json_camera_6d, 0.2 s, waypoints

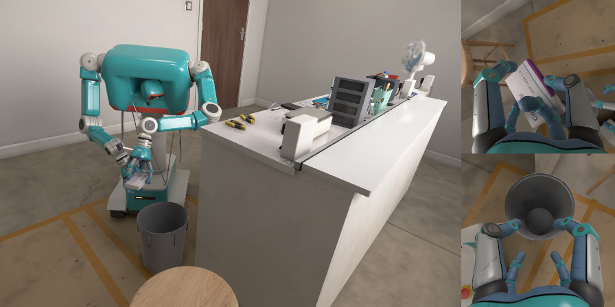R -422 156 1309, 46 86 24, -80 52 -32, 69, tips 0 -42 123, 41 0 123, 0 41 123, -41 0 123. L -377 97 1110, -20 97 -11, -97 -18 15, 57, tips 0 21 122, 50 0 123, 0 -50 125, 17 0 79. Camera 1144, 10 -90 -43
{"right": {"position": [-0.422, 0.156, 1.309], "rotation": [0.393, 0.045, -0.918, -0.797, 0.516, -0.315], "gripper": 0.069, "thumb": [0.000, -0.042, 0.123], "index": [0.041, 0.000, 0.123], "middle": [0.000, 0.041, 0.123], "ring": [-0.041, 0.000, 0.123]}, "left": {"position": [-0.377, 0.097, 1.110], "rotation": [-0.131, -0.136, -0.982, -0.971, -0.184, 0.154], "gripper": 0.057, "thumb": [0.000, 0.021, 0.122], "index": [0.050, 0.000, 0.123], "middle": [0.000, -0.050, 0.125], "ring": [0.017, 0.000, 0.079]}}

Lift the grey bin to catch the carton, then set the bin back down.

{"right": {"position": [-0.424, 0.175, 1.318], "rotation": [0.393, 0.044, -0.919, -0.797, 0.515, -0.316], "gripper": 0.070, "thumb": [0.000, -0.042, 0.123], "index": [0.041, 0.000, 0.123], "middle": [0.000, 0.041, 0.123], "ring": [-0.041, 0.000, 0.123]}, "left": {"position": [-0.379, 0.115, 1.118], "rotation": [-0.131, -0.136, -0.982, -0.971, -0.184, 0.155], "gripper": 0.042, "thumb": [0.000, 0.011, 0.117], "index": [0.051, 0.000, 0.123], "middle": [0.000, -0.035, 0.125], "ring": [0.017, 0.000, 0.079]}}
